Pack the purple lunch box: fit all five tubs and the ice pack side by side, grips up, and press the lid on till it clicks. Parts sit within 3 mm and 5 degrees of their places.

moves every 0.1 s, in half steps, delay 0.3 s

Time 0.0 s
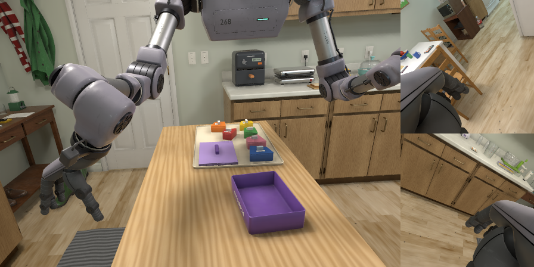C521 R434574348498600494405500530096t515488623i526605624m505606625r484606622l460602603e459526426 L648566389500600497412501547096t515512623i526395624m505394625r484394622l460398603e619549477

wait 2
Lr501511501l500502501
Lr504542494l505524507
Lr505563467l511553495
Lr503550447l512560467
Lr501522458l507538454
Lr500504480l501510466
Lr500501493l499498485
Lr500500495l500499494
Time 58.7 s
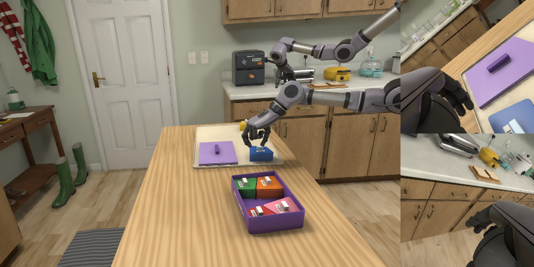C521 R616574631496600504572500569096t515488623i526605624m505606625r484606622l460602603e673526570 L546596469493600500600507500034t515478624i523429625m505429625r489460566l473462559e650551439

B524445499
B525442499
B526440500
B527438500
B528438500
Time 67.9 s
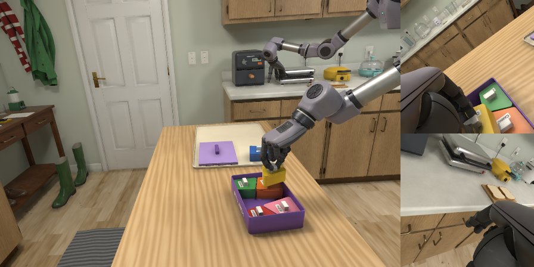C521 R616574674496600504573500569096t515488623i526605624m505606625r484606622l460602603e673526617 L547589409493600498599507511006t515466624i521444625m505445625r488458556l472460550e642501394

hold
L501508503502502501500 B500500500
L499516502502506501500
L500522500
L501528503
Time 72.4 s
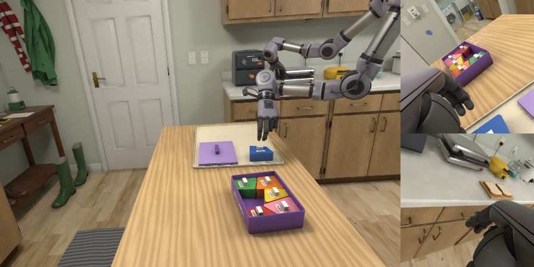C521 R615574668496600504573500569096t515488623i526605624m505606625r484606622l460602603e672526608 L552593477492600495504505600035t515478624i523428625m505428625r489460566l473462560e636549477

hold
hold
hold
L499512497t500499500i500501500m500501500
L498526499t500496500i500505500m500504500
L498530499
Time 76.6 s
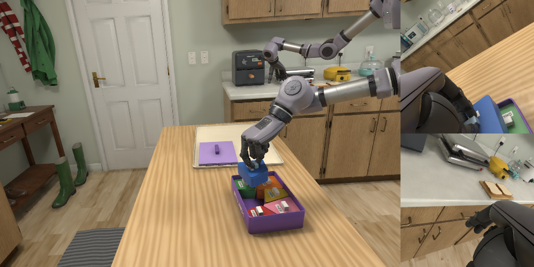C521 R615574668496600504573500569096t515488623i526605624m505606625r484606622l460602603e672526608 L532586409495600498597506525006t515466624i521444626m505444625r488457556l472460551e636518396

L499510497500502500500
hold
hold
hold
hold
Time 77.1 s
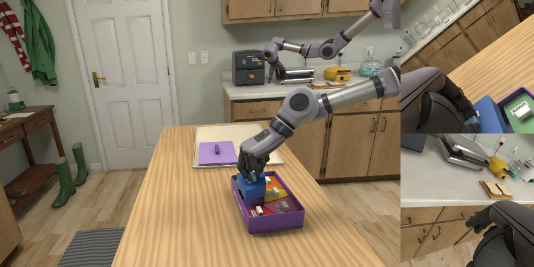C521 R615574668496600504573500569096t515488623i526605624m505606625r484606622l460602603e672526608 L530590401493600499599507511006t515466624i521444626m505444625r488457556l472460551e635517396

L500500500
L502504501501502503500
L502508501
L500510500
L497510501
L498510499
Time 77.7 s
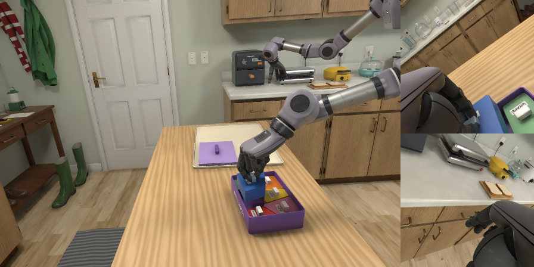C521 R615574668496600504573500569096t515488623i526605624m505606625r484606622l460602603e672526608 L530591401492600499599508511006t515466624i521444626m505444625r488457556l472460551e635517396

L500510500
L500510500
L497510501
L497508501
L498508499
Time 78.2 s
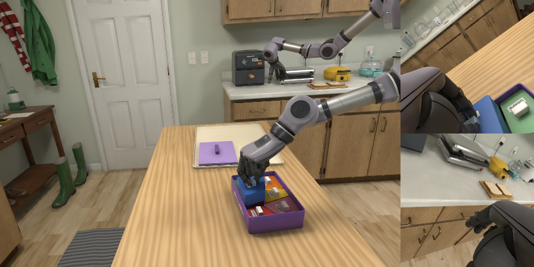C521 R615574668496600504573500569096t515488623i526605624m505606625r484606622l460602603e672526608 L530594401492600500599508511006t515466624i521444626m505444625r488457556l472460551e635520398

L501510498
L500510500
L499510502
L498510499
L500510500
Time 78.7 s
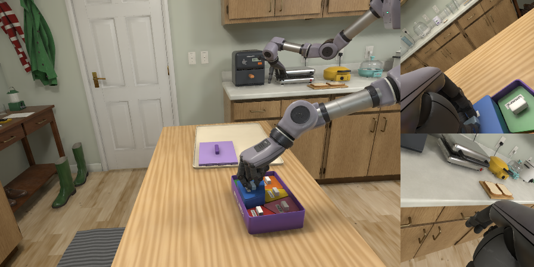C521 R615574668496600504573500569096t515488623i526605624m505606625r484606622l460602603e672526608 L530597401492600500599508511006t515466624i521444626m505444625r488457556l472460551e635523401

L500510500
L500510500
L498510499
L498510499
L500510500
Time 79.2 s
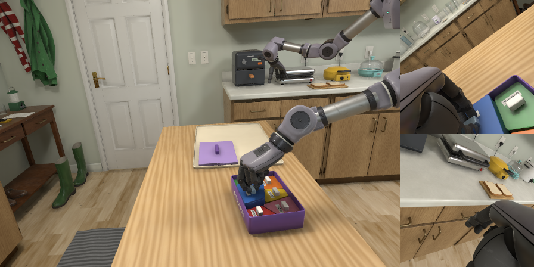C521 R615574668496600504573500569096t515488623i526605624m505606625r484606622l460602603e672526608 L530600401492600500599508511006t515466624i521444626m505444625r488457556l472460551e635526403

L500510500
L498508499
L498506499
L500506500
L500506500
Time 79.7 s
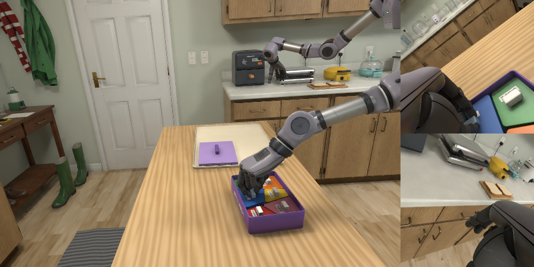C521 R615574668496600504573500569096t515488623i526605624m505606625r484606622l460602603e672526608 L530604401492600500599508511006t515466624i521444626m505444625r488457556l472460551e634528406

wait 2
Lt502482494i499511496m500509496
Lt500494499i500504499m500503499
L500498500t500501500i500499500m500499500
hold
Lt500500499
L500498500t500500499i500499500m500499500
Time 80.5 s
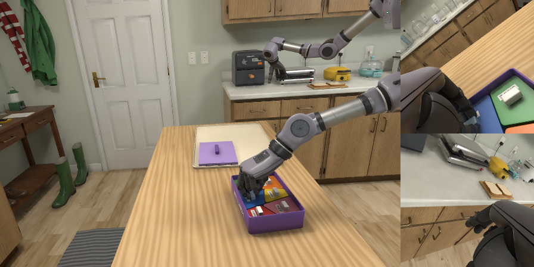C521 R615574668496600504573500569096t515488623i526605624m505606625r484606622l460602603e672526608 L530605401492600499599508511008t515467624i521444626m505444625r488457556l472460551e634529407

L500482500t500502500i500497500m500497500
L499466502t500506500i501492499m500492499r500501503l500501502
L498454513497500505500t500509500i501489499m500490499r500502506l501502505
L497452529494502513500t500511500i501488500m500489500r500503507l501503506
L496468543491502518500i501491500m500491500r500501506l500502505
